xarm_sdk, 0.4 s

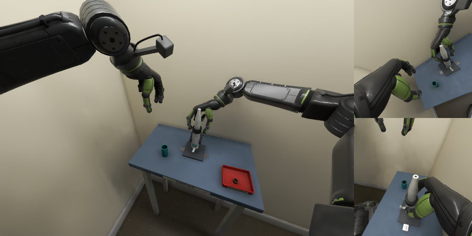R 473 -199 158, -38 31 -87, 65 76 -1, 48, tips 15 15 124, 24 78 126, 6 79 126, -10 40 66, -21 39 59. L 468 -28 301, 0 -1 -100, -86 51 0, 52, tips 15 -13 124, 23 -80 125, 6 -80 125, -10 -40 66, -21 -39 59. Base. Camera 109 -22 485, 80 -19 -57, -23 -97 0
right.set_servo_cartesian([472.7, -198.8, 157.8, -179.6, -29.4, 139.5])
right.set_gripper_position(428)
right.move_thumb(14.8, 15.2, 124.3)
right.move_index(24.2, 78.2, 125.6)
right.move_middle(6.1, 78.9, 125.8)
right.move_ring(-9.8, 40.2, 65.7)
right.move_little(-21.1, 39.4, 59.1)
left.set_servo_cartesian([468.3, -27.6, 300.7, 180.0, -0.4, -120.4])
left.set_gripper_position(458)
left.move_thumb(15.2, -13.4, 124.3)
left.move_index(23.5, -80.0, 125.1)
left.move_middle(6.3, -80.2, 125.2)
left.move_ring(-9.7, -40.1, 65.5)
left.move_little(-21.4, -38.8, 59.4)
base.move(0.0, 0.0, 0.0)

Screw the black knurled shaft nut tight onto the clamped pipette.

right.set_servo_cartesian([473.0, -198.5, 157.6, -179.6, -29.8, 139.3])
right.set_gripper_position(368)
right.move_thumb(14.8, 20.2, 124.3)
right.move_index(24.2, 72.2, 125.6)
right.move_middle(6.1, 72.9, 125.8)
right.move_ring(-9.8, 40.0, 65.3)
right.move_little(-20.8, 39.5, 59.1)
left.set_servo_cartesian([468.3, -27.8, 300.7, 180.0, -0.4, -120.4])
left.set_gripper_position(461)
left.move_thumb(15.3, -13.6, 124.3)
left.move_index(23.5, -79.9, 125.1)
left.move_middle(6.3, -80.1, 125.3)
left.move_ring(-9.8, -40.2, 65.1)
left.move_little(-21.2, -38.8, 59.4)
base.move(-0.2, 0.1, 0.0)
